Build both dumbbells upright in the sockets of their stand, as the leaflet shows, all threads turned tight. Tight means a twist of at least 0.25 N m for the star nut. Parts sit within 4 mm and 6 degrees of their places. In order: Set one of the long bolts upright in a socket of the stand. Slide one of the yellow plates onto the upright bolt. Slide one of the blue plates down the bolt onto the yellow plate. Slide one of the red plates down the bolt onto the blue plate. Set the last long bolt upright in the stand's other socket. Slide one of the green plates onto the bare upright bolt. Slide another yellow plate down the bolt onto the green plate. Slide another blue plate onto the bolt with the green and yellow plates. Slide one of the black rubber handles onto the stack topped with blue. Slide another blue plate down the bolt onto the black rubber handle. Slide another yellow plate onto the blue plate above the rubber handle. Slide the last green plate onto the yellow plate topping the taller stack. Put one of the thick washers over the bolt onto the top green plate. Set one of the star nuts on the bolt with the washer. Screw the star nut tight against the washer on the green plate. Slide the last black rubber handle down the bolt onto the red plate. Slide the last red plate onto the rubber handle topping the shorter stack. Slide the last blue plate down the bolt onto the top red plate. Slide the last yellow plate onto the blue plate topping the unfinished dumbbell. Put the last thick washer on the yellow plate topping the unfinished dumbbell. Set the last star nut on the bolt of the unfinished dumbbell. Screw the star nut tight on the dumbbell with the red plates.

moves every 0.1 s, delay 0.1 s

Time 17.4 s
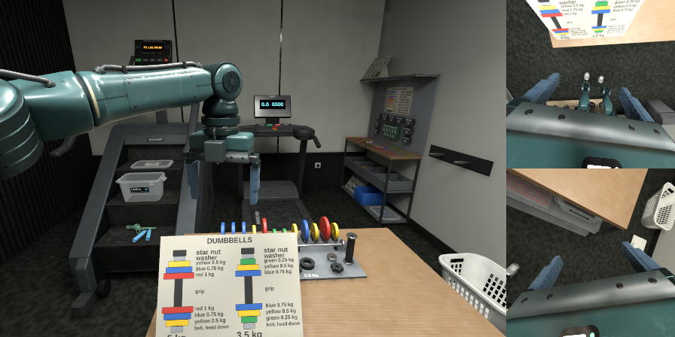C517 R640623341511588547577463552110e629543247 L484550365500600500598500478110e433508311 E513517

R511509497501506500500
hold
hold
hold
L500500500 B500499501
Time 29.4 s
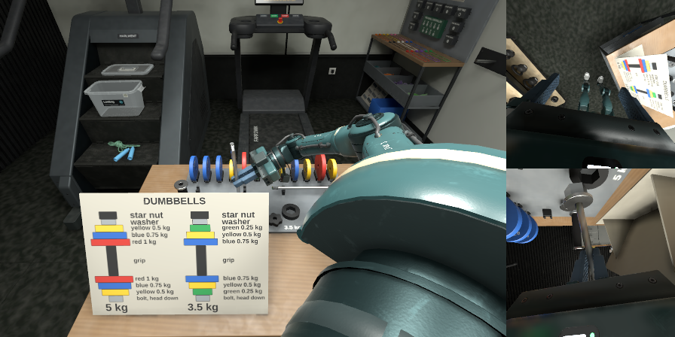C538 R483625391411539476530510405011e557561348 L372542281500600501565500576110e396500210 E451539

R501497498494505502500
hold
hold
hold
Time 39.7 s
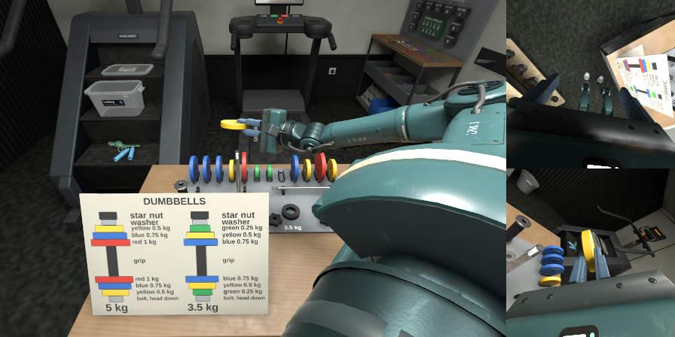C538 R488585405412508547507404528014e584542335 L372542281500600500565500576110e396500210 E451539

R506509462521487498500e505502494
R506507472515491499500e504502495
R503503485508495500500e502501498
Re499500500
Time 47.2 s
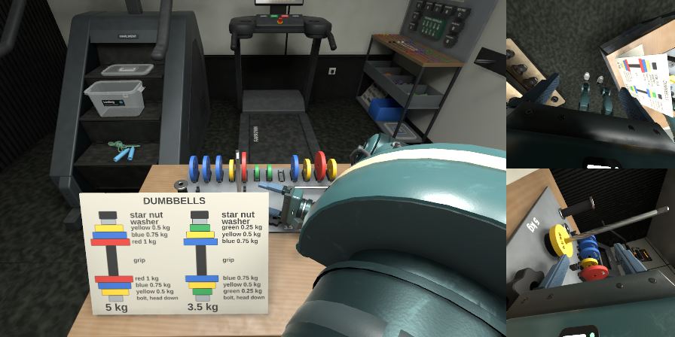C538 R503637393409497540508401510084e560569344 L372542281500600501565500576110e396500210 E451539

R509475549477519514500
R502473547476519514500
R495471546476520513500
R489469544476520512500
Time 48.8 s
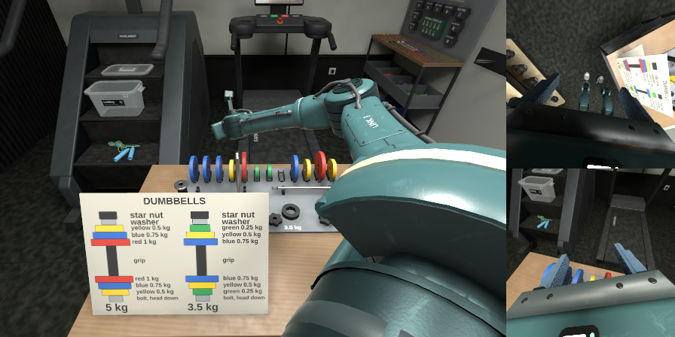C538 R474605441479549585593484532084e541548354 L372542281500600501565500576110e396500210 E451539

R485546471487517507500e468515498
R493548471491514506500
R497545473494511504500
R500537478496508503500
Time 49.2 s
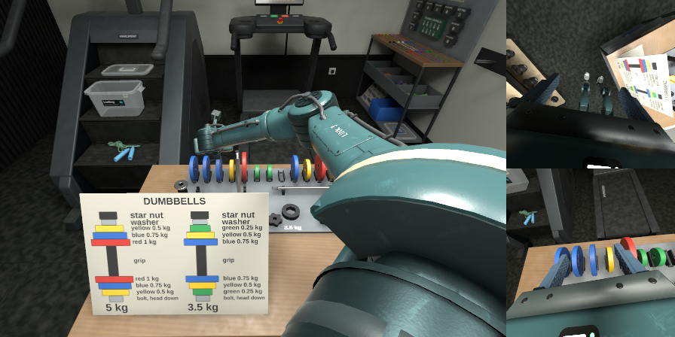C538 R466623430494564577600499509084e527554353 L372542281500600501565500576110e396500210 E451539

R500525485497506502500
R500513492
hold
hold
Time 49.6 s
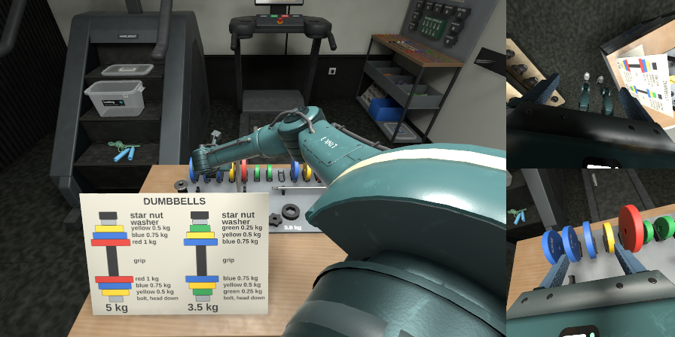C538 R466635423499567574600502500084e524560351 L372542281500600501565500576110e396500210 E451539

hold
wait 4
R500503503500500500460
R500506506500500500460
R500508507500500501460
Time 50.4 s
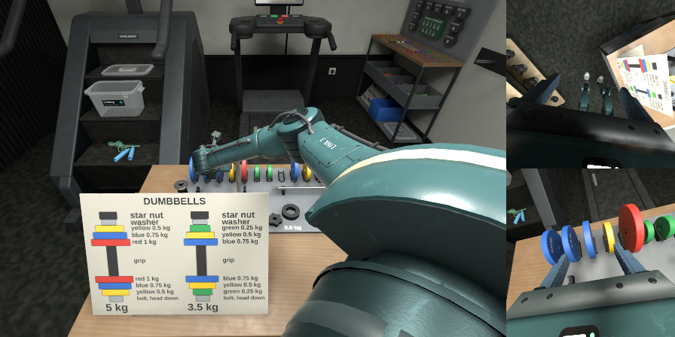C538 R466636424499567574600502500078e523560351 L372542281500600501565500576110e395500210 E451539

R499507508500500501460
R499508509500500500468
R499510510
R500513513
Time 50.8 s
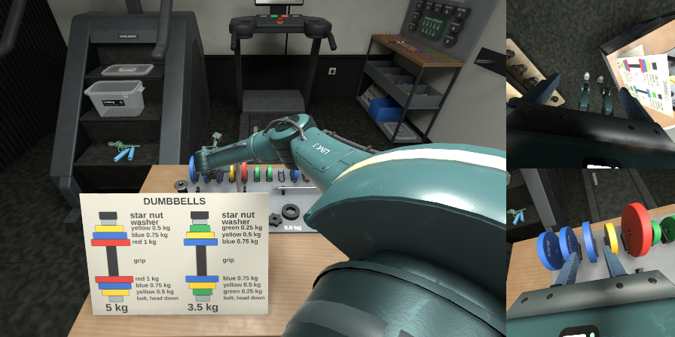C538 R465640427498567574600502500042e520563350 L372542281500600501565500576110e396500210 E451539

R499514516
R499514516500500501500
R499512513
R500507508
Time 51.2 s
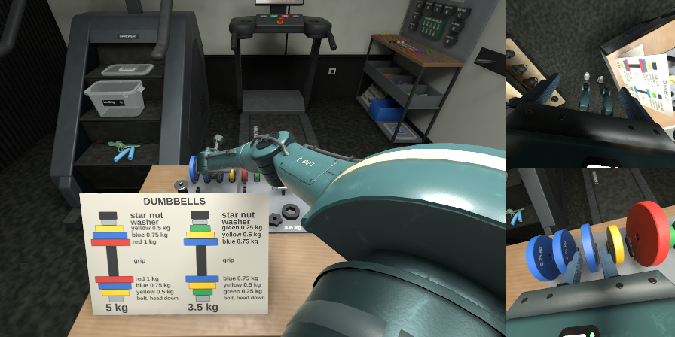C538 R465645433498568574600503500032e512570345 L372542281500600501565500576110e396500210 E451539

hold
hold
hold
R500500500500500500468
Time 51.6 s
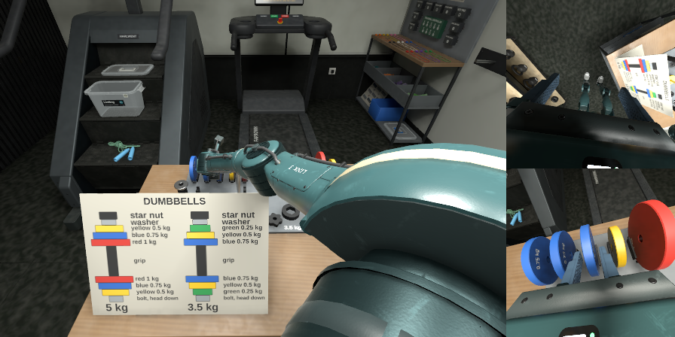C538 R465647434498568574600503500032e507573342 L372542281500600501565500576110e396500210 E451539

R500500500
hold
hold
hold
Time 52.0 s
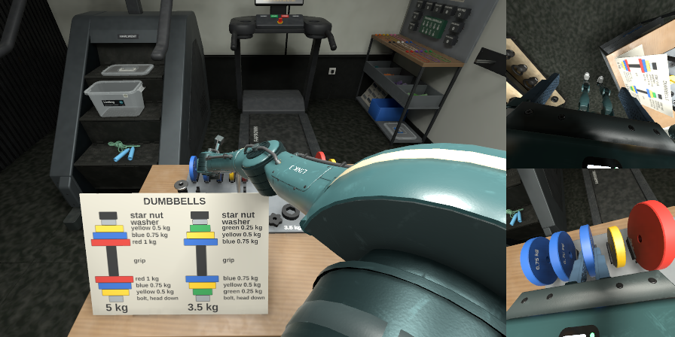C538 R466647435498568574600503500014e507573342 L372542281500600501565500576110e395500210 E451539

hold
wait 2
R499498500
R499491500
R500480500501499500500
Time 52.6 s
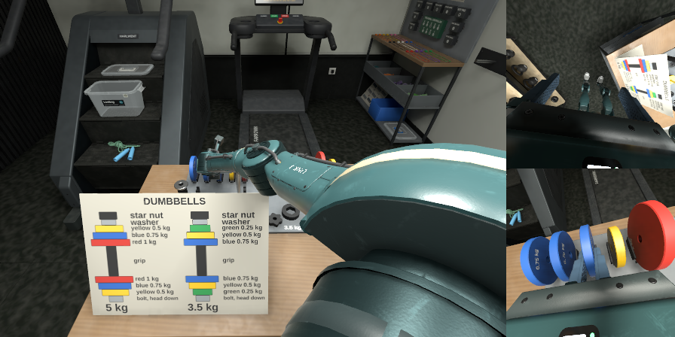C538 R465647434498568574600503500014e507573342 L372542281500600500565500576110e396500210 E451539

R500462501503497501500
R500450501505495502500
R499441500508491503500e543462519
R500438499510489504500e543464515
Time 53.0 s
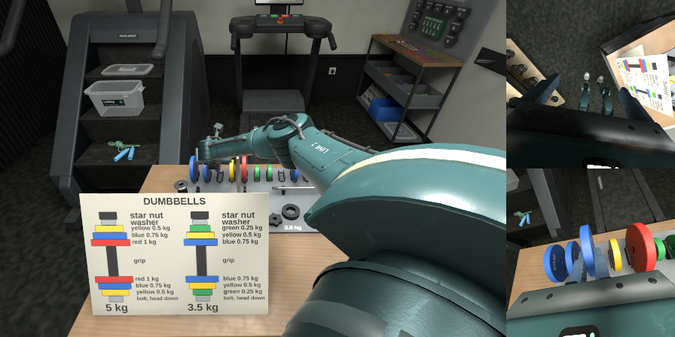C538 R465632434493565576600504506014e519563349 L372542280500600500565500576110e396500210 E451539

R501437499511487504500
R502437499512486503500
R505437498515485503500
R507436497517484503500
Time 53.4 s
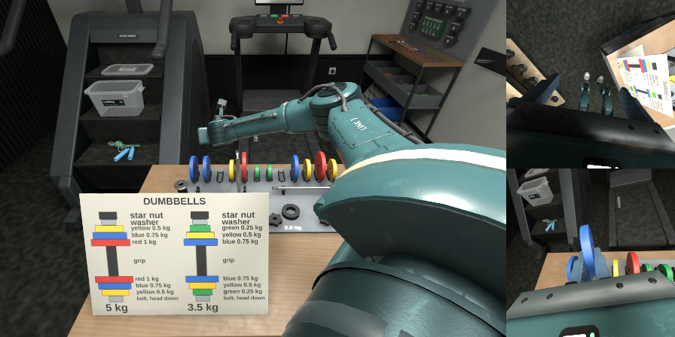C538 R466607433475552582596506526014e537550353 L372542280500600500565500576110e396500210 E451539

R512438494520482501500
R516442492523481500500
R521454490526481498500
R523465488527482497500
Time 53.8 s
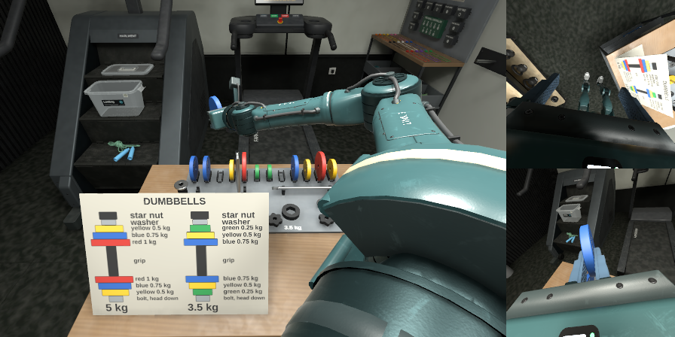C538 R471584430453527584586495550014e557545350 L372542281500600500565500576110e396500210 E451539

R524478486526484496500
R522487486524486495500
R522495484524487493500
R522500482526487492500
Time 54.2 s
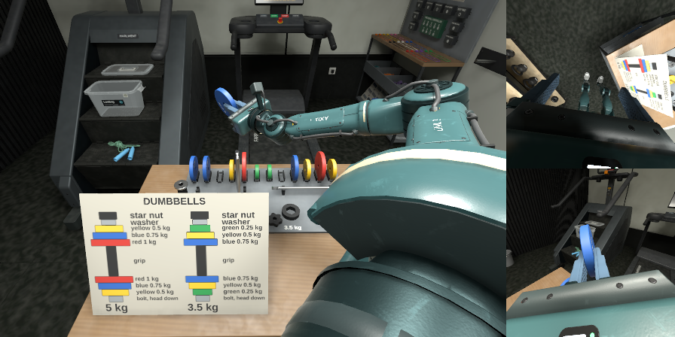C538 R481578425436503577572469562014e572545344 L372542280500600500565500576110e396500210 E451539

R521505479527487491500
R519508477528486490500
R517510475529486489500
R513511473528486488500
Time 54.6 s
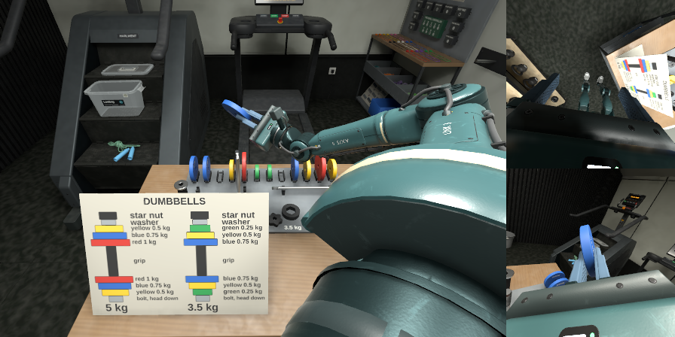C538 R490581416421487561553437556014e577545340 L372542280500600500565500576110e396500210 E451539

R509511471528487487500
R506509471528487486500
R502507470527486486500
R498504469527486485500
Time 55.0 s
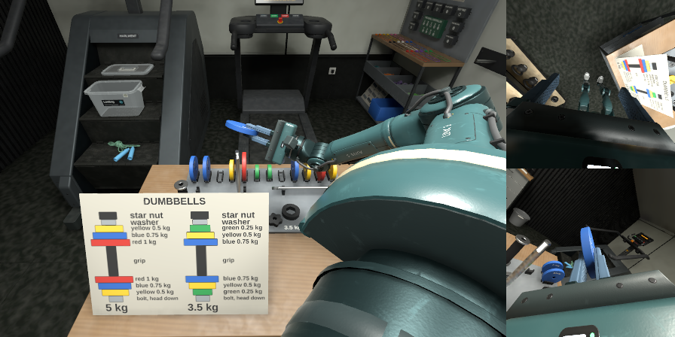C538 R493588404409486538528410534014e579546339 L372542280500600500565500576110e396500210 E451539

R495502470525487486500
R494498473522489488500
R494496479516491491500
R496496489509495495500
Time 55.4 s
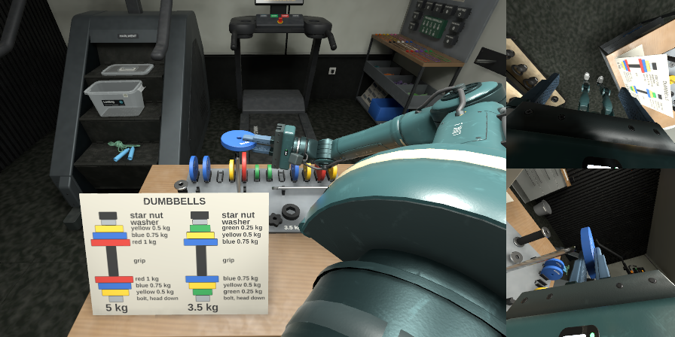C538 R491590393402497519504400505014e582544337 L372542280500600500565500576110e396500210 E451539

R499497497
hold
hold
R499500497
R498502494
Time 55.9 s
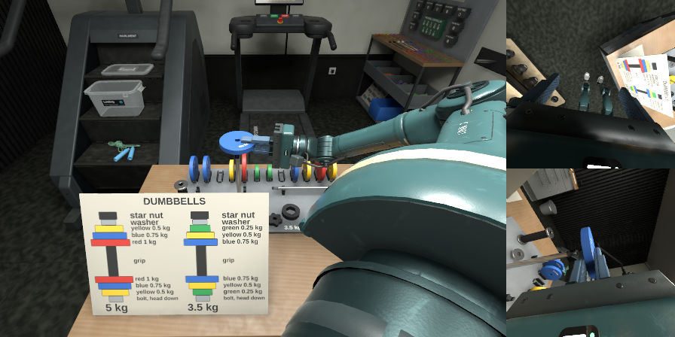C538 R491589391401500516501400501014e583543336 L372542280500600500565500576110e396500210 E451539

R498502494
R499500497500500502500
R500498499
hold
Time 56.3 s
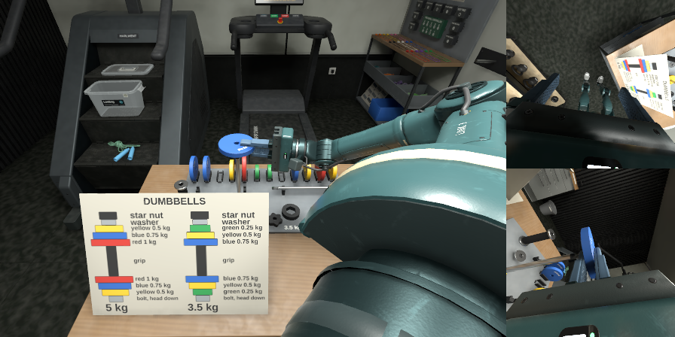C538 R490591389401499516501400501014e582543337 L372542281500600500565500576110e396500210 E451539

hold
hold
hold
R500497499
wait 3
R500499499
R500501499
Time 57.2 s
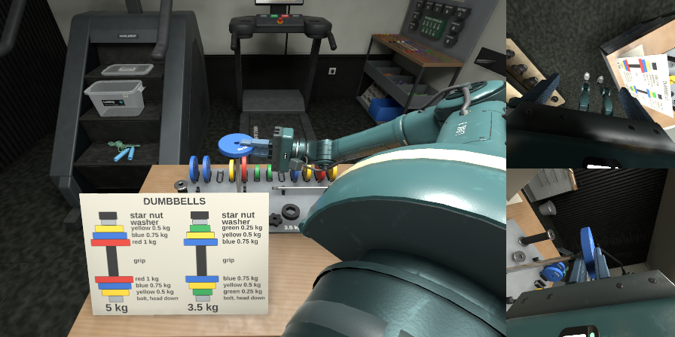C538 R490590389401499516501400501014e583543336 L372542281500600500565500576110e396500210 E451539

R499503500
R499503500
R500503500
R500503500
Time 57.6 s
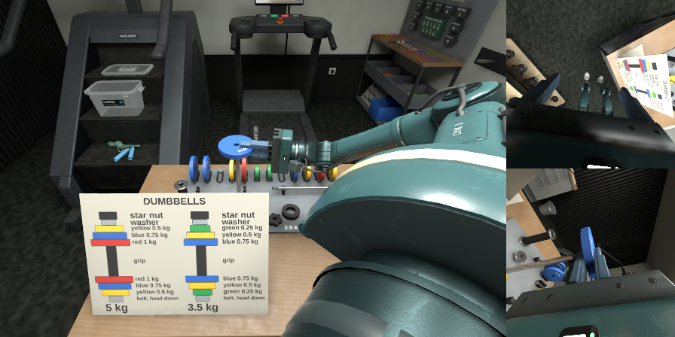C538 R490592389401499516502400501014e582544337 L372542280500600500565500576110e396500210 E451539

R500503499501500501500
R500503499
R500504499
R500503500
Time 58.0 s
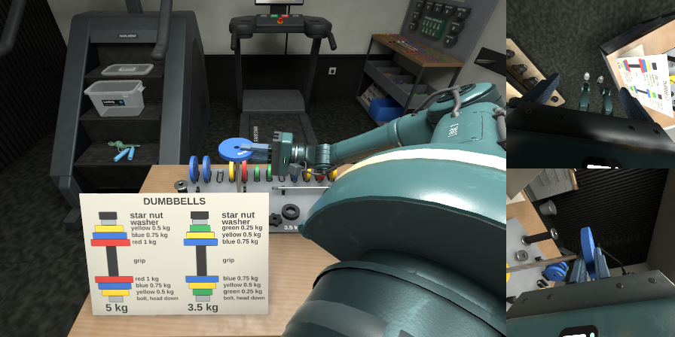C538 R490594389401499516501400500014e581545338 L372542280500600500565500576110e396500210 E451539

R500502500
hold
hold
hold
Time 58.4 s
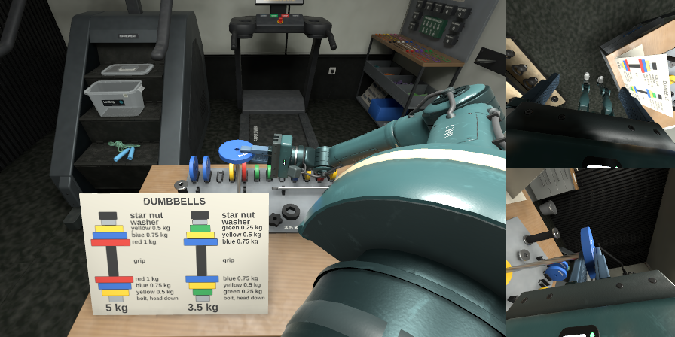C538 R490596390401499516502400501014e580545338 L372542280500600500565500576110e396500210 E451539

R500505499
R500515499
R500528499
R500536500
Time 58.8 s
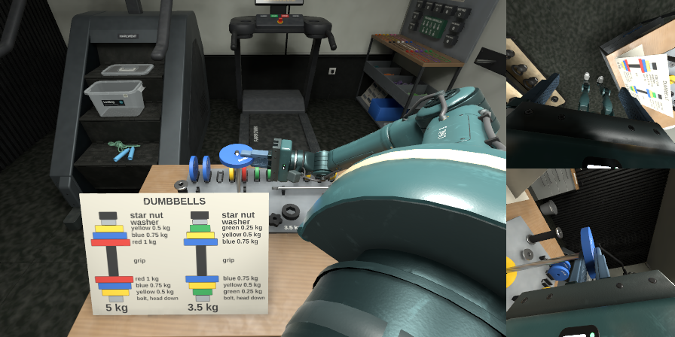C538 R490601390401498516502400500014e578547339 L372542281500600500565500576110e396500210 E451539

R500543500
R500545500
R500546500e470531507
R500546499
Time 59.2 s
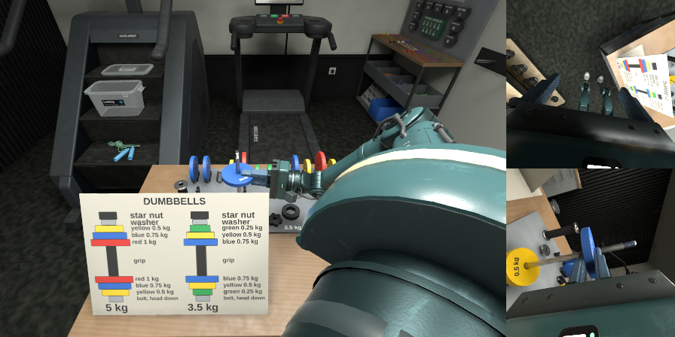C538 R490619390401498516502400501014e569557343 L372542281500600500565500576110e396500210 E451539

R499541500
R499537500
R499526500
R500517499
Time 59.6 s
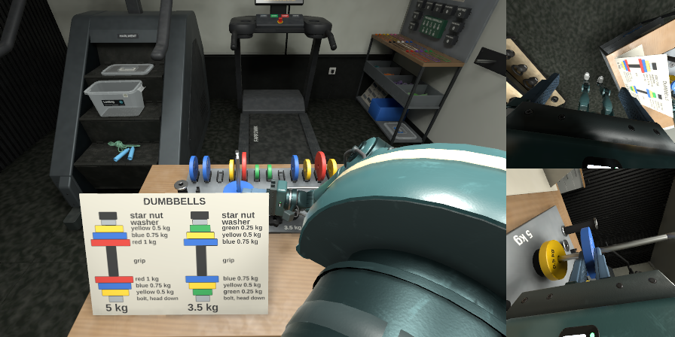C538 R490637390401498516502400501014e557572343 L372542280500600500565500576110e396500210 E451539

R500507500
hold
hold
hold
R500499500500500500540
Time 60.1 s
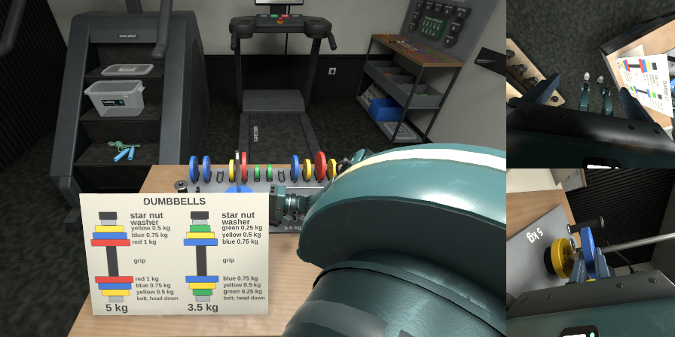C538 R490641390401499517502400501014e553577342 L372542280500600500565500576110e396500210 E451539

R500499500500500500540
R500498500500500500540
R500499499500500501537
hold
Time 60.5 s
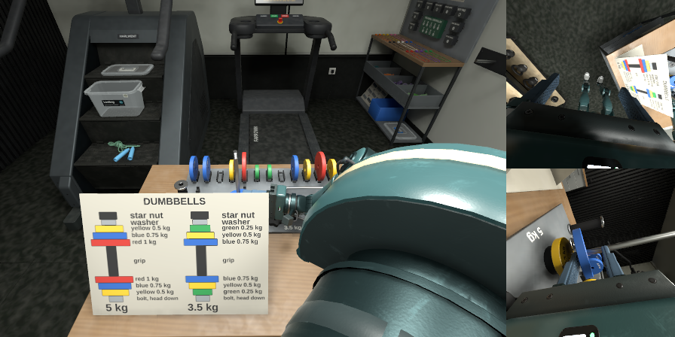C538 R490640390401500517501400501047e554577342 L372542281500600500565500576110e395500210 E451539

hold
hold
hold
hold
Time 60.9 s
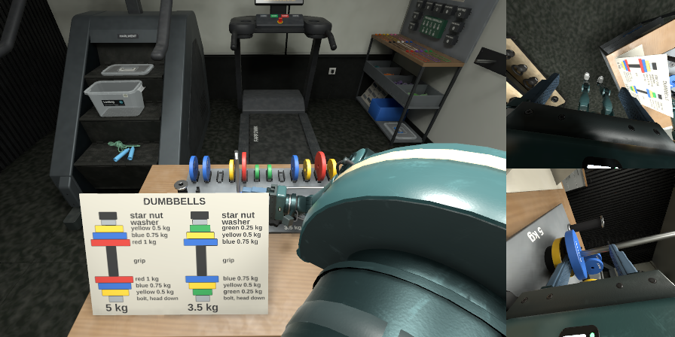C538 R490641390401499517501400501067e553577342 L372542281500600500565500576110e396500210 E451539

hold
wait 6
R504498499
R512498498
R521498496
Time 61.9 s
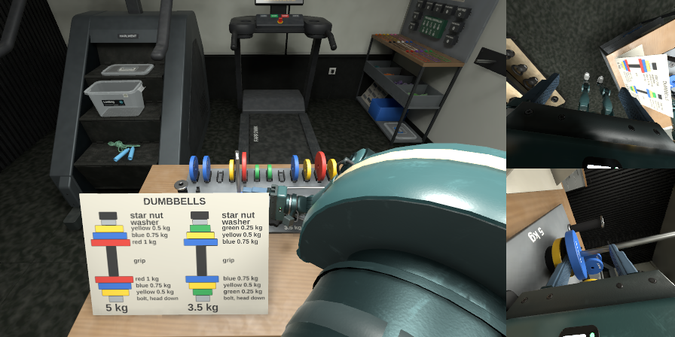C538 R491641390401499517501400501067e554577342 L372542280500600500565500576110e396500210 E451539

R527498496
R532498497497503502500
R537496501490508505500
R539494505484513508500
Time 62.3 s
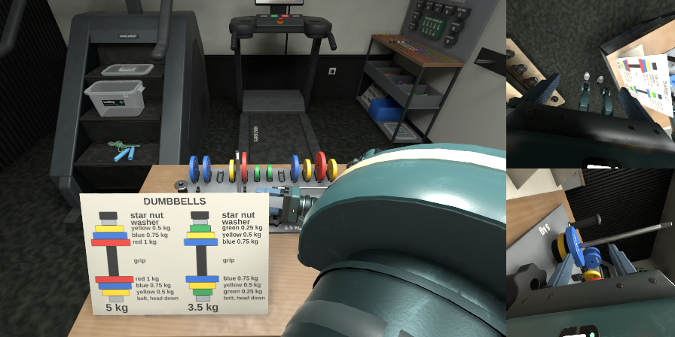C538 R502640389402497520504400504066e558576341 L372542281500600501565500576110e396500210 E451539

R536492510479516510500
R532492515477519511500
R529491519476521511500
R526492522477521511500
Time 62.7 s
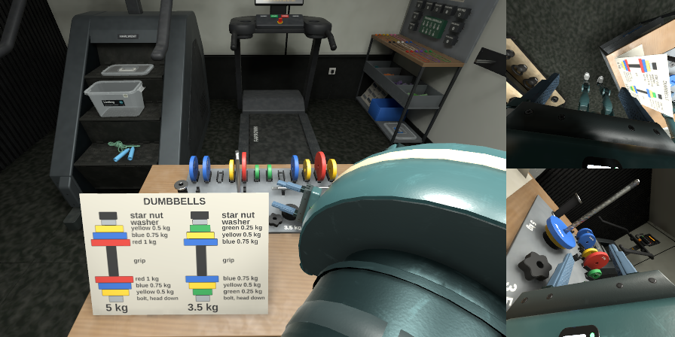C538 R517637394411493544522408531066e567572339 L372542281500600501565500576110e396500210 E451539

R524492525477522510500
R521493527477523509500
R519492528478523509500
R518493528479523509500
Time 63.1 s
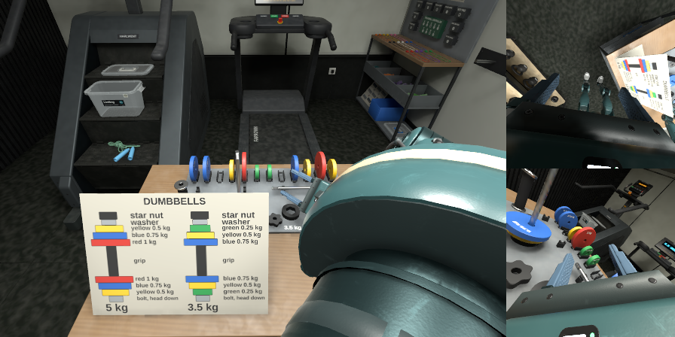C538 R527633404430501571548426548066e573564339 L372542281500600501565500576110e395500210 E451539

R518494529479523508500
R518495528478524508500
R519496526478524508500
R521497523479523509500
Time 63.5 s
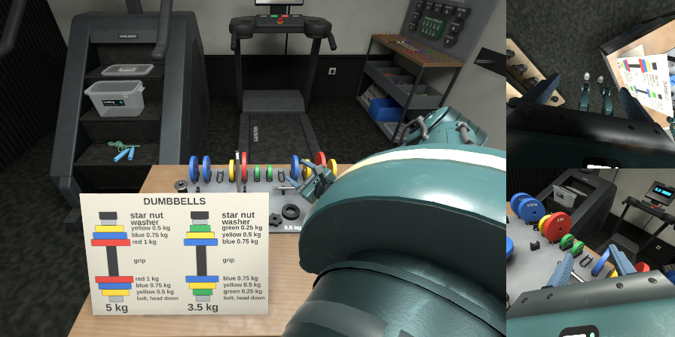C538 R534631416456519588572450547066e577555339 L372542281500600501565500576110e396500210 E451539

R523499520479523509500
R526500515479524510500
R529501510479524511500
R533503505480523513500
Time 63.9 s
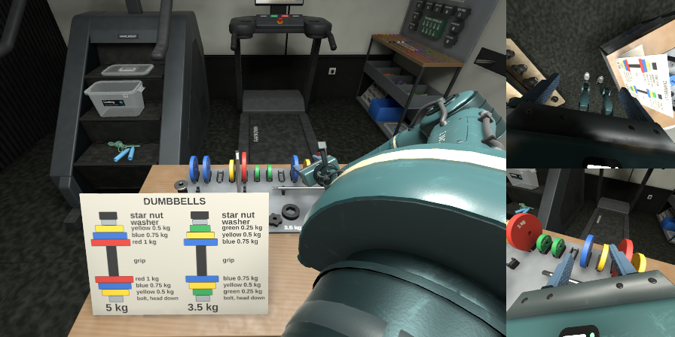C538 R544630424481542589591474532066e580548338 L372542281500600501565500576110e396500210 E451539

R537504500480523514500
R537504497483520513500
R530504495487516510500
R520503496491510507500
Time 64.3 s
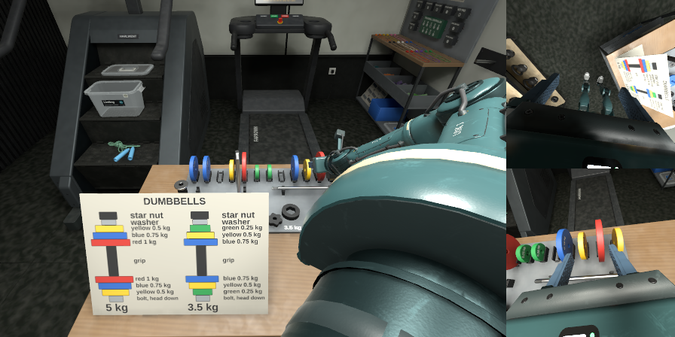C538 R558632424495562578600498507066e583542336 L372542281500600501565500576110e395500210 E451539

R509501498496505503500
hold
hold
hold
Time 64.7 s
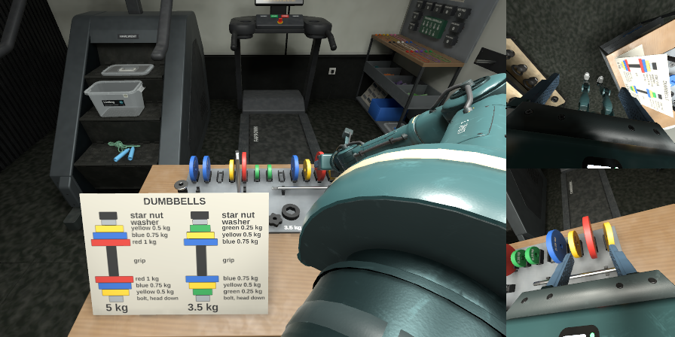C538 R561632423498566575600503501066e584541335 L372542281500600501565500576110e396500210 E451539

hold
hold
R500502500
hold
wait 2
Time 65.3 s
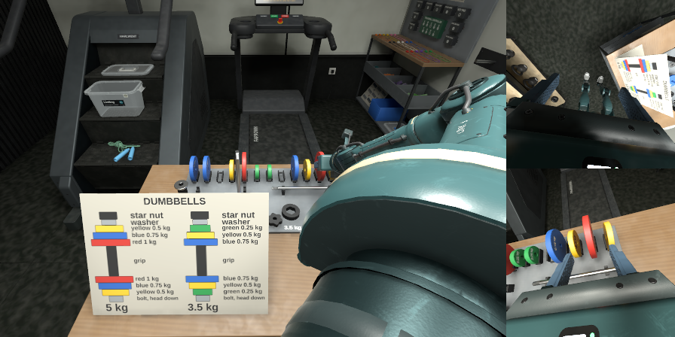C538 R561633423498566575600502501066e584541336 L372542281500600501565500576110e396500210 E451539

R500503505500500500466
R500507510
R500510513
R500511514
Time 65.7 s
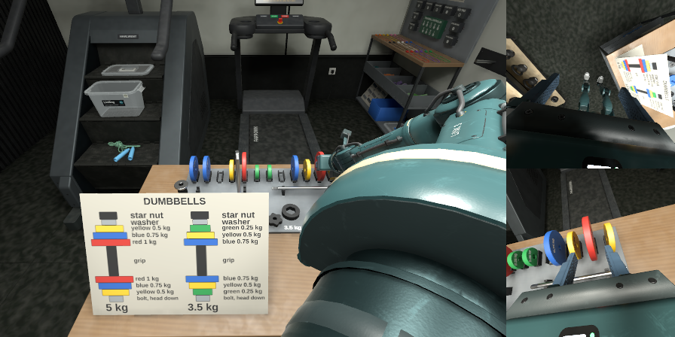C538 R561635426498566575600502501047e583543337 L372542281500600501565500576110e396500210 E451539

R500512516
R500514517
R500514516
R500512513
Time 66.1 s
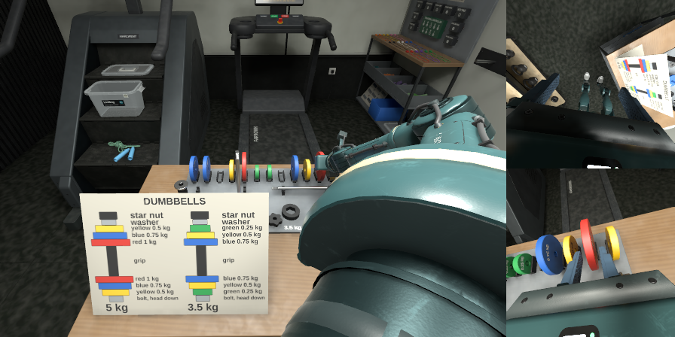C538 R561640432498567575600503501032e578550339 L372542281500600501565500576110e396500210 E451539

R500506508
R500502503
hold
hold
R500500500500500500468
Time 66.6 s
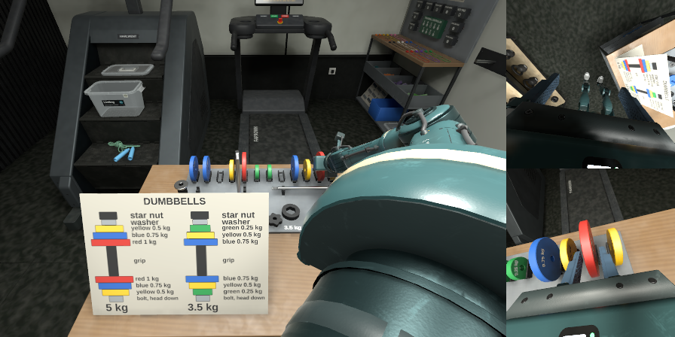C538 R561643435498566575600503501032e575555341 L372542281500600501565500576110e396500210 E451539

hold
hold
hold
hold
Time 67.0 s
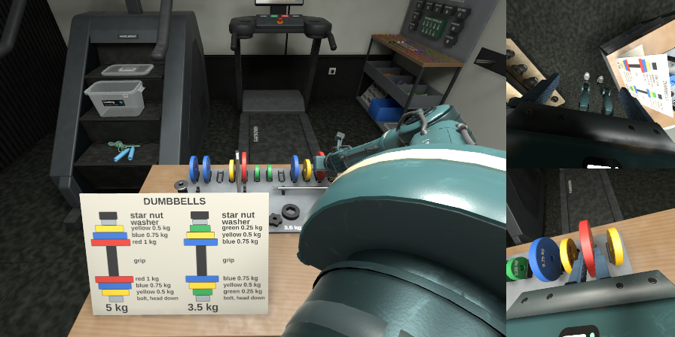C538 R561643435498567575600503501014e575555341 L372542281500600501565500576110e396500210 E451539

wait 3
R500498500
R500490500
R499480500501499499500
R496463504505495495500
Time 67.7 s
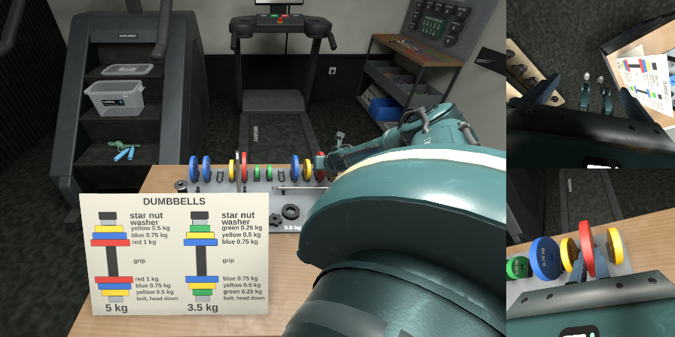C538 R561642434498568574600502501014e575554340 L372542280500600500565500576110e395500210 E451539

R490452507510490490500
R482447508514485486500
R476452506517482483500
R471456503520480483500
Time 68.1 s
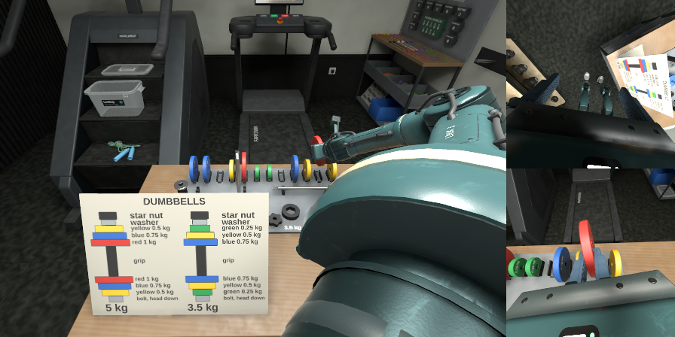C538 R556624437495557582598485516014e580546338 L372542280500600500565500576110e395500210 E451539

R466461499521479484500
R463465494522479485500
R461468489523478487500
R459473483523478488500
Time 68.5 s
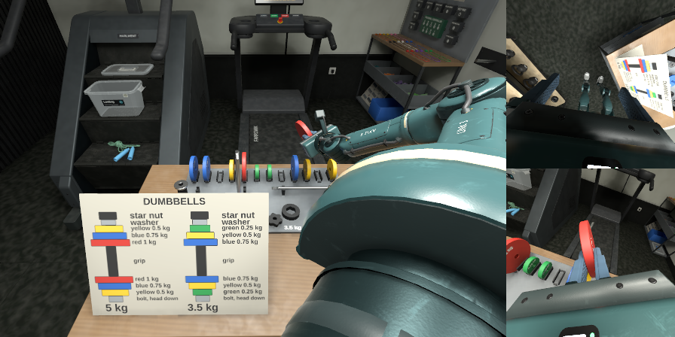C538 R542610435480534592583456534014e583542336 L372542280500600500565500576110e395500210 E451539

R458475479523477489500
R456478475523477491500
R457480472524477492500
R457483469524476492500
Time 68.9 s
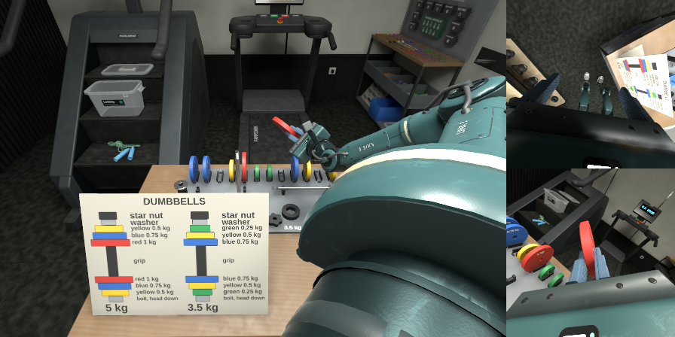C538 R525601426453509588562433541014e583542336 L372542280500600500565500576110e396500210 E451539

R459485467523476492500
R461486466522476492500
R463487465522476492500
R467487465522476491500
